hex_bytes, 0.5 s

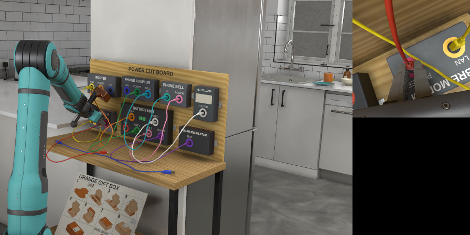R -338 473 2115, 39 56 73, -77 -24 60, 10. Camera 545, 1 20 98, 100 -4 0

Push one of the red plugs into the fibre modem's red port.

7F68008337FB7F680AFF3
